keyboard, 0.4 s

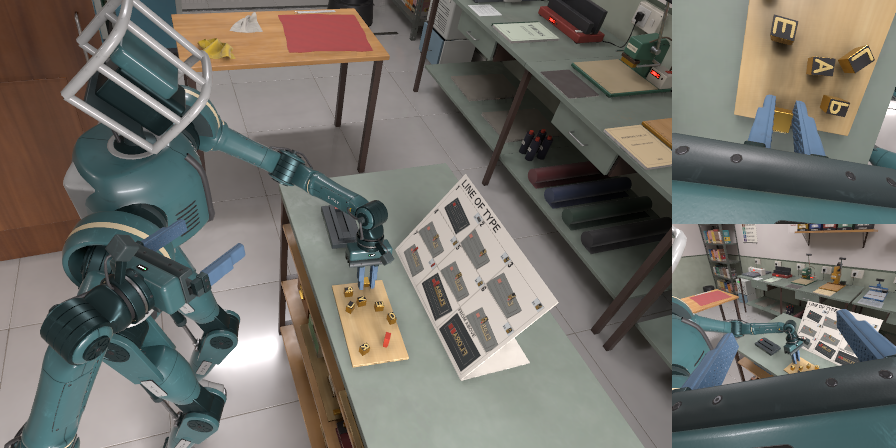R -138 559 508, 57 7 82, 81 -22 -55, 110. L 178 1057 844, 5 97 -25, -98 0 -21, 20. Base. Camera 1083, 7 71 71, 100 -9 0

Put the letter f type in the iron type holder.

L> q1 z11
